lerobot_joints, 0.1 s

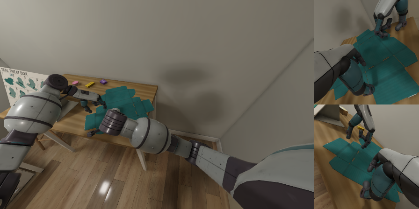R joints 52 14 -47 121 -5 -99 50, 632 42 39, 13 0 -99, 99 -4 13, 19, tips 24 30 133, 25 86 135, 8 54 93. L joints 78 28 -40 74 82 -88 -64, 806 148 47, 0 0 -100, 4 100 0, 47, tips 21 -12 152, 21 -104 154, 8 -54 93. Torso joints 448. Base. Head -24 46. Camera 206 -33 585, 64 -28 -72, -40 -91 0
{"right_j1.pos": 52.4, "right_j2.pos": 14.3, "right_j3.pos": -47.2, "right_j4.pos": 121.1, "right_j5.pos": -5.4, "right_j6.pos": -99.5, "right_j7.pos": 49.9, "right_grip.pos": 16, "right_thumb_x.pos": 24.3, "right_thumb_y.pos": 30.3, "right_thumb_z.pos": 132.9, "right_index_x.pos": 25.4, "right_index_y.pos": 86.0, "right_index_z.pos": 135.0, "right_middle_x.pos": 8.5, "right_middle_y.pos": 54.3, "right_middle_z.pos": 92.8, "left_j1.pos": 78.1, "left_j2.pos": 28.5, "left_j3.pos": -39.8, "left_j4.pos": 73.7, "left_j5.pos": 82.4, "left_j6.pos": -88.3, "left_j7.pos": -63.9, "left_grip.pos": 40, "left_thumb_x.pos": 20.9, "left_thumb_y.pos": -11.6, "left_thumb_z.pos": 152.4, "left_index_x.pos": 21.3, "left_index_y.pos": -103.9, "left_index_z.pos": 153.7, "left_middle_x.pos": 8.5, "left_middle_y.pos": -54.3, "left_middle_z.pos": 92.6, "t1.pos": 448.1, "forward.pos": 0.0, "left.pos": 0.0, "turn_left.pos": 0.0, "pan.pos": -23.9, "tilt.pos": 46.0}

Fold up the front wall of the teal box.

{"right_j1.pos": 51.6, "right_j2.pos": 14.6, "right_j3.pos": -47.4, "right_j4.pos": 120.6, "right_j5.pos": -5.7, "right_j6.pos": -98.2, "right_j7.pos": 50.2, "right_grip.pos": 16, "right_thumb_x.pos": 24.1, "right_thumb_y.pos": 30.0, "right_thumb_z.pos": 133.3, "right_index_x.pos": 24.9, "right_index_y.pos": 86.0, "right_index_z.pos": 135.3, "right_middle_x.pos": 8.4, "right_middle_y.pos": 54.3, "right_middle_z.pos": 92.6, "left_j1.pos": 78.0, "left_j2.pos": 28.6, "left_j3.pos": -39.8, "left_j4.pos": 73.9, "left_j5.pos": 82.4, "left_j6.pos": -88.3, "left_j7.pos": -63.8, "left_grip.pos": 39, "left_thumb_x.pos": 21.5, "left_thumb_y.pos": -11.9, "left_thumb_z.pos": 153.2, "left_index_x.pos": 21.2, "left_index_y.pos": -104.1, "left_index_z.pos": 153.7, "left_middle_x.pos": 7.7, "left_middle_y.pos": -54.3, "left_middle_z.pos": 93.1, "t1.pos": 448.2, "forward.pos": 0.0, "left.pos": 0.1, "turn_left.pos": 0.0, "pan.pos": -23.9, "tilt.pos": 46.0}
